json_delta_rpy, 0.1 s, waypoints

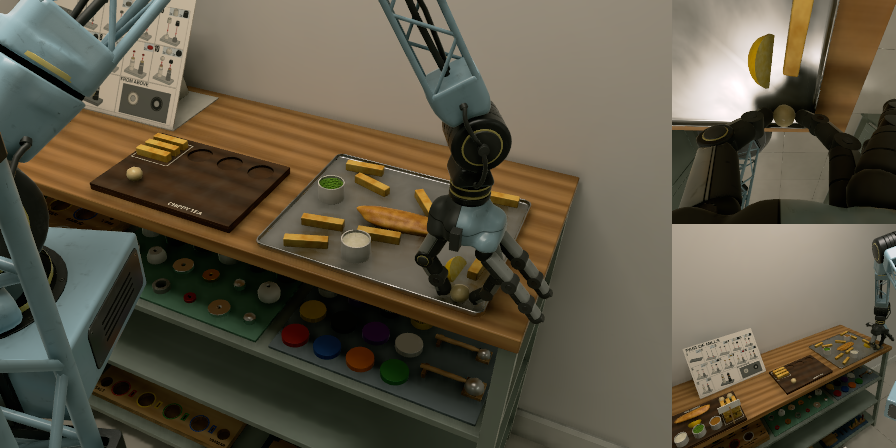R 402 -528 889, -1 -4 -100, -34 -94 4, 29, tips 0 -27 176, 30 125 157, 0 25 178, -30 124 157. Camera -404 -405 1600, 80 8 -60, 10 -99 1

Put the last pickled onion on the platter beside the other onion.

{"arm": {"rotation": {"roll": 0.6, "pitch": -0.3, "yaw": 0.2}, "grip": 0.09, "thumb": {"thumb_x": 0.0, "thumb_y": 1.9, "thumb_z": -0.2}, "index": {"index_x": 0.0, "index_y": -0.1, "index_z": 0.6}, "middle": {"middle_x": 0.0, "middle_y": -3.1, "middle_z": -0.3}, "ring": {"ring_x": 0.0, "ring_y": -0.2, "ring_z": 0.4}}}
